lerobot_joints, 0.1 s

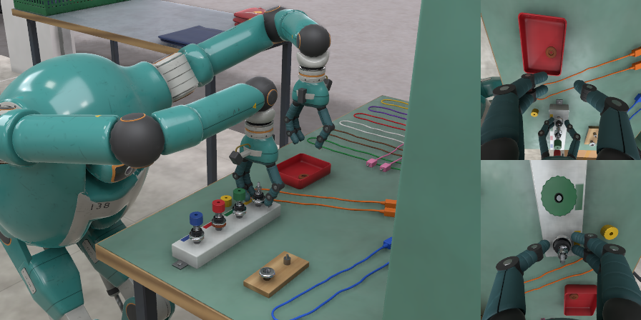R joints 131 17 -75 79 97 -92 -91, 434 159 55, 1 1 -100, -100 -2 -1, 33, tips 0 -26 146, 12 24 146, -12 25 147. L joints 147 104 -101 118 -70 94 43, 427 349 126, 0 0 -100, 100 2 0, 40, tips 0 29 145, 12 -28 146, -12 -28 146. Torso joints 325. Base. Camera 1192 -771 704, -60 68 -42, 75 66 0
{"right_j1.pos": 131.0, "right_j2.pos": 16.9, "right_j3.pos": -74.9, "right_j4.pos": 78.7, "right_j5.pos": 97.5, "right_j6.pos": -91.5, "right_j7.pos": -90.8, "right_grip.pos": 26, "right_thumb_x.pos": 0.0, "right_thumb_y.pos": -25.8, "right_thumb_z.pos": 145.6, "right_index_x.pos": 11.5, "right_index_y.pos": 23.7, "right_index_z.pos": 146.2, "right_middle_x.pos": -11.5, "right_middle_y.pos": 24.7, "right_middle_z.pos": 146.6, "left_j1.pos": 147.4, "left_j2.pos": 104.4, "left_j3.pos": -100.7, "left_j4.pos": 117.9, "left_j5.pos": -69.8, "left_j6.pos": 93.8, "left_j7.pos": 43.2, "left_grip.pos": 32, "left_thumb_x.pos": 0.0, "left_thumb_y.pos": 28.9, "left_thumb_z.pos": 145.1, "left_index_x.pos": 11.5, "left_index_y.pos": -27.9, "left_index_z.pos": 146.4, "left_middle_x.pos": -11.5, "left_middle_y.pos": -28.1, "left_middle_z.pos": 146.3, "t1.pos": 324.6, "forward.pos": 0.0, "left.pos": 0.0, "turn_left.pos": 0.0}

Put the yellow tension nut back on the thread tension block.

{"right_j1.pos": 131.1, "right_j2.pos": 16.9, "right_j3.pos": -74.8, "right_j4.pos": 78.7, "right_j5.pos": 97.6, "right_j6.pos": -91.6, "right_j7.pos": -90.8, "right_grip.pos": 31, "right_thumb_x.pos": 0.0, "right_thumb_y.pos": -28.0, "right_thumb_z.pos": 145.5, "right_index_x.pos": 11.5, "right_index_y.pos": 26.5, "right_index_z.pos": 146.2, "right_middle_x.pos": -11.5, "right_middle_y.pos": 27.1, "right_middle_z.pos": 146.5, "left_j1.pos": 147.4, "left_j2.pos": 104.4, "left_j3.pos": -100.7, "left_j4.pos": 117.8, "left_j5.pos": -69.8, "left_j6.pos": 93.8, "left_j7.pos": 43.2, "left_grip.pos": 32, "left_thumb_x.pos": 0.0, "left_thumb_y.pos": 28.6, "left_thumb_z.pos": 145.0, "left_index_x.pos": 11.5, "left_index_y.pos": -27.3, "left_index_z.pos": 146.3, "left_middle_x.pos": -11.5, "left_middle_y.pos": -27.4, "left_middle_z.pos": 146.2, "t1.pos": 324.6, "forward.pos": -0.2, "left.pos": 0.1, "turn_left.pos": 0.0}
